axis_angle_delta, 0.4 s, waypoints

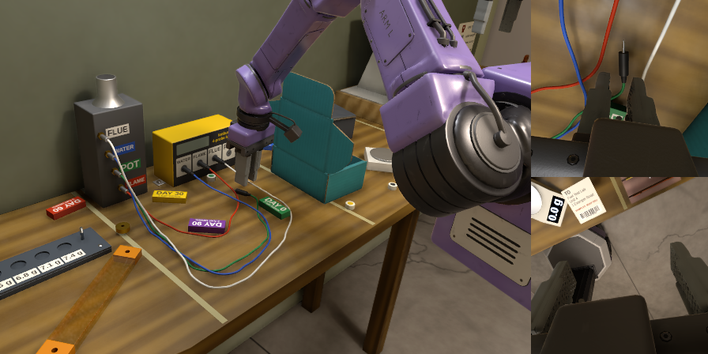R 510 -418 344, 0 0 -100, 0 -100 0, 94. L 552 213 52, 8 3 -100, 38 -93 1, 20. Base. Camera -190 642 510, 74 -48 -47, -51 -86 7

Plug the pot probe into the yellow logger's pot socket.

right position: 0.0 0.0 0.0
left position: 0.8 0.1 -3.9; rotation: 0.00 0.02 1.00 5.4
